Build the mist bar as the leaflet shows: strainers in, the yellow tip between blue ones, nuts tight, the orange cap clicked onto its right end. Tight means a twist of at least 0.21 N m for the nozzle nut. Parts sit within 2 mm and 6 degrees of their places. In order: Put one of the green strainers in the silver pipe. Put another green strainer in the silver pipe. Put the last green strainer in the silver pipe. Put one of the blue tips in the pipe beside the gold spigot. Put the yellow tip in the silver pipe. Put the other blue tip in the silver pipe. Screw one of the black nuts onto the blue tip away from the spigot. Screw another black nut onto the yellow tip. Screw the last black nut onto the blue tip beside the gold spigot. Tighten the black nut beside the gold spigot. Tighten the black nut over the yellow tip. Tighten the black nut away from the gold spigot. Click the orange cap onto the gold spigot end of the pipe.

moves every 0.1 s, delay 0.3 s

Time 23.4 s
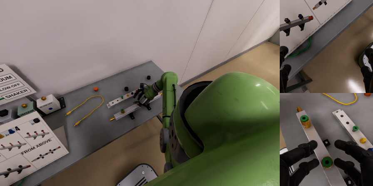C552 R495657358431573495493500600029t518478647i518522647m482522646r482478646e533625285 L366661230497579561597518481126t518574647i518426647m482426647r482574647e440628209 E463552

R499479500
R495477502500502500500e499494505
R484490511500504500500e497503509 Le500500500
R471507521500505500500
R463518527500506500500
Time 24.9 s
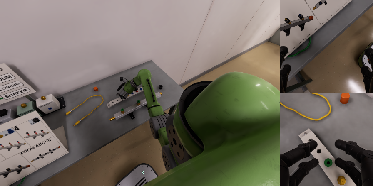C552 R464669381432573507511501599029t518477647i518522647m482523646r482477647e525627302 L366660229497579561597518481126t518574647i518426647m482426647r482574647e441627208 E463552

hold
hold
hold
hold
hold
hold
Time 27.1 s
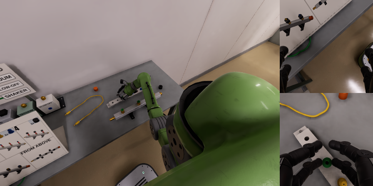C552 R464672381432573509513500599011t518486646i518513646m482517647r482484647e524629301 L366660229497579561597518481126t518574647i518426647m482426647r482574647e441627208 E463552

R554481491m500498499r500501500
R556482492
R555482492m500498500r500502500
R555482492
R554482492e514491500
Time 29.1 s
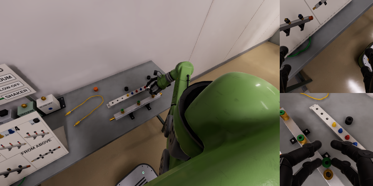C552 R515648374432573508512500599014t518485646i518515647m482516647r482484647e538620296 L366661230497579561597518481126t518574647i518426647m482426647r482574647e440628208 E463552

R505506499
R502507499
R500509499
R500511499
R501513499
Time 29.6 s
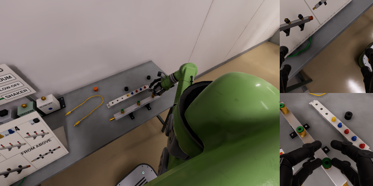C552 R521650374432573508512500599014t518485646i518515647m482516647r482484647e540620297 L366661230497579561597518481126t518574647i518426647m482426647r482574647e440628208 E463552

R501513499
R501509499
Rm500496499
Rr500503499
hold
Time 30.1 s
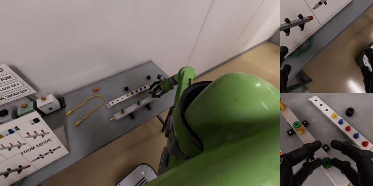C552 R521656374432573508512500599014t518485646i518515647m482516647r482484647e540622296 L366661230497579561597518481126t518574647i518426647m482426647r482574647e440628208 E463552

R500500499t500497500i500503500m500499499r500501500
Rt500493500i500507500m500505499r500495500
Rt500493500m500506499r500494500
Rm500506499r500493499
Rm500504500r500496500
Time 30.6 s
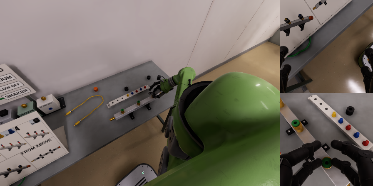C552 R521657374432573508512500599017t518484647i518516647m482516646r482484647e540623296 L366661230497579561597518481126t518574647i518426647m482426647r482574647e440628209 E463552

Rm500502501
R501498499
R501492499
R500486500
R497480504
R492480510500499501500
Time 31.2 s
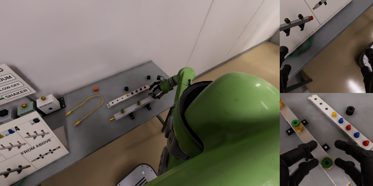C552 R521657374432573508512500599029t518478647i518522647m482523646r482477646e540623296 L366661230497579561597518481126t518574647i518426647m482426647r482574647e440628208 E463552

R483496523500498501500
R475516534500497501500
R471527540500497500500
R470529542501498500500
R470529541501499500500
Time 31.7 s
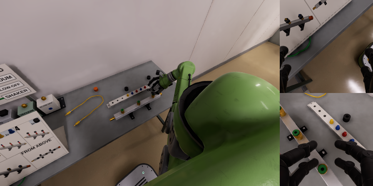C552 R517650379432573507511500599029t518478647i518522647m482523646r482477646e540619302 L366661230497579561597518481126t518574647i518426647m482426647r482574647e440628209 E463552

R472529537501499500500
R481531526502499500500
R491533513
R498529503
R500520500
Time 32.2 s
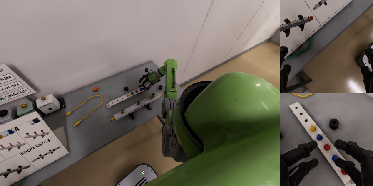C552 R502665399431572502505502600029t518477647i518522647m482523646r482477646e537619320 L366661229497579561597518481126t518574647i518426647m482426647r482574647e441628208 E463552

R500510498501500500500
R500503499
hold
hold
R501500499t500503500i500497500m500497500r500502500
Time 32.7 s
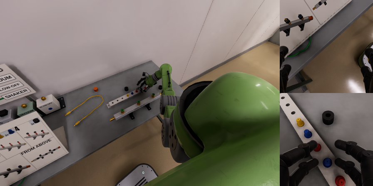C552 R500677403431572503505501600029t518477647i518522647m482523646r482477646e536620325 L366661229497579561596518481126t518574647i518426647m482426647r482574647e441628208 E463552

R501500500t500508500i500495500m500492500r500508500
Rt500510500i500495500m500490500r500510500
Rt500505500i500495500m500495500r500505500
Rt500504500i500495500m500495500r500505500
Ri500495500
Rt500503499i500496499m500495499r500505499
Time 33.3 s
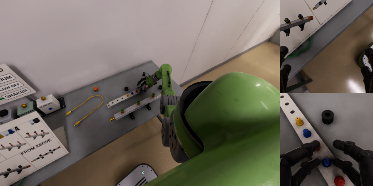C552 R500678403431572503505500600018t518484647i518519647m482517647r482483647e536620325 L366661229497579561596518481126t518574647i518426647m482426647r482574647e441628208 E463552

R500498499t500506498i500493497m500491497r500509497
R500493499t500500501i500499500m500499500r500501500e500502499
R500486499t500498501m500499500r500501500e500501498
R501478498t500497501
R502472495
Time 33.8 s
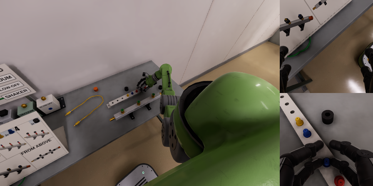C552 R500678403431572503505500600006t518489646i518512646m482513647r482487647e536620325 L366661229497579561597518481126t518574647i518426647m482426647r482574647e441628208 E463552

R509470482500501500500
R516471469m500498499
R521473460r500502499
R522474457499500500500
R522476457m500497499r500503499
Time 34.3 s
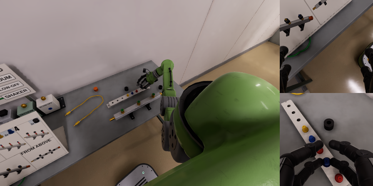C552 R501666400431572504506500600008t518488647i518512647m482513647r482487647e537620321 L366660229497579561597518481126t518574647i518426647m482426647r482574647e441628208 E463552

R521477460499500501500
R518481467499500501500e502497475
R513486476e501498483
R507493487
R503498495r500503499
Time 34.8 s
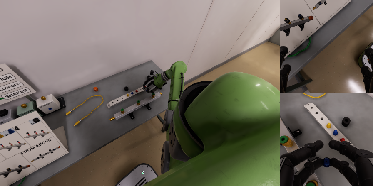C552 R512653380431572506508499600008t518488647i518512647m482513647r482487647e538621303 L366660230497579561597518481126t518574647i518426647m482426647r482574647e440628209 E463552

hold
Rm500496499
hold
Rr500504499
R505499498
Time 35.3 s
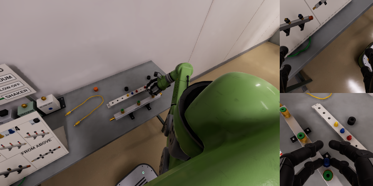C552 R515650374431572505508500600008t518488647i518512647m482513647r482487647e539621298 L366661230497579561597518481126t518574647i518426647m482426647r482574647e440628208 E463552

R512500498
R516502499m500496498
R515503499
R510504499
R505506499
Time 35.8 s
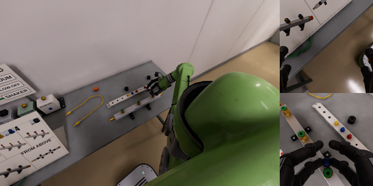C552 R517651374431572505508500600008t518488647i518512647m482513647r482487647e540620298 L366661230497579561597518481126t518574647i518426647m482426647r482574647e441628209 E463552

R502507499
R500507499
R500504499r500505498
hold
Rm500495499
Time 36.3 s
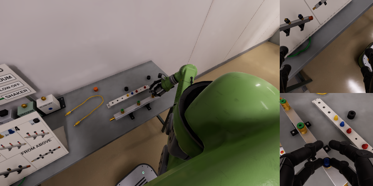C552 R521653374431572505507501600008t518488647i518512647m482512646r482487647e541621299 L366661230497579561597518481126t518574647i518426647m482426647r482574647e440628208 E463552

hold
hold
Rm500495498
hold
Rt500494500i500505500m500501498r500498499
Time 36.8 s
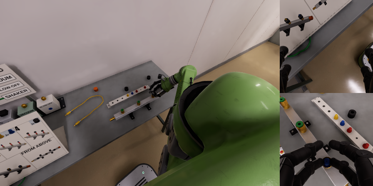C552 R521655374431572505508500600008t518488647i518512647m482513647r482488647e541621298 L366661230497579561597518481126t518574647i518426647m482426647r482574647e440628208 E463552

Rt500492500i500507500m500504498r500495499
Rm500505499r500494499
Rt500497500i500504500m500506500r500494500
Rm500504501r500496501
Rr500498501
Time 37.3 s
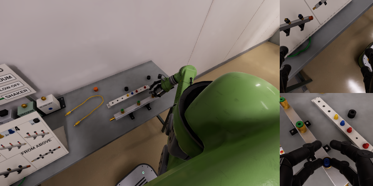C552 R521655374431572505508500600016t518484647i518515647m482514646r482486646e541621298 L366661230497579561597518481126t518574647i518426647m482426647r482574647e440628208 E463552

R501496499m500501501
R501491499
R499483499
R497476500
R487482503500501500500
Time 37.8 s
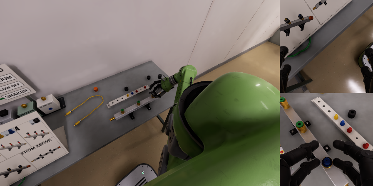C552 R521654374431572505508500600023t518480647i518519647m482519646r482480647e541621298 L366661230497579561597518481126t518574647i518426647m482426647r482574647e440628208 E463552

R472498507
R459513511500501500500
R454520513
R454522513501502500500
R455522512
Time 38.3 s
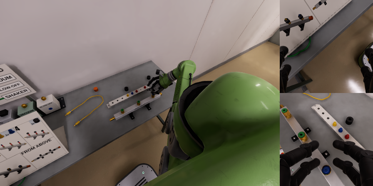C552 R518647375431572506508500600023t518480647i518519647m482519647r482480647e539619299 L366661230497579561596518481126t518574647i518426647m482426647r482574647e440628209 E463552

R455521512501502500500
R455521512501502500500
R456522512501502500500e486511508 Le500499500
R457524512501502500500
R467526509
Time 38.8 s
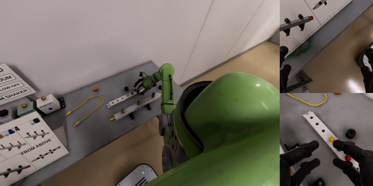C552 R492658382432573506510501599023t518480647i518519647m482519647r482480647e533625302 L366661229497579561597518481126t518574647i518426647m482426647r482574647e441628208 E463552

R483528504
R496526500501501500500
R500520499
R501512499
R501505499
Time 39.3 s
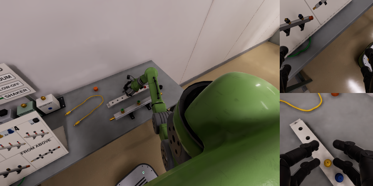C552 R474671387432573508512501599023t518480647i518519647m482519647r482480647e527628306 L366660229497579561597518481126t518574647i518426647m482426647r482574647e441627208 E463552

hold
R500500500
hold
hold
R501499500t500505500i500495500m500495500r500505500
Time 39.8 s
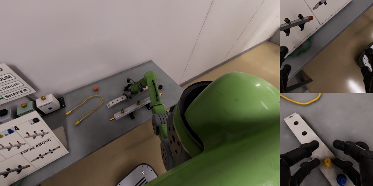C552 R474677387432573509513500599023t518480647i518519647m482519647r482480647e527630305 L366660229497579561597518481126t518574647i518426647m482426647r482574647e441627208 E463552

R501499501
Rt500505500i500495500m500495500r500505500
Rt500502500i500498500m500498500r500502500
Rt500504499i500494498m500494498r500506498
R500498499t500502500i500498500m500498500r500502500
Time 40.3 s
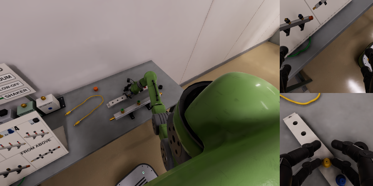C552 R474677388432573509513500599015t518485647i518516647m482516647r482484647e527629306 L366660229497579561597518481126t518574647i518426647m482426647r482574647e441627208 E463552

R500493499t500502499i500496499m500496499r500504499
R500487499t500504498i500494497m500493497r500507497
R501478498500499500500i500494497m500492497
R503472495500497500500t500504499i500495498m500492497r500508497
R510470482500495500500
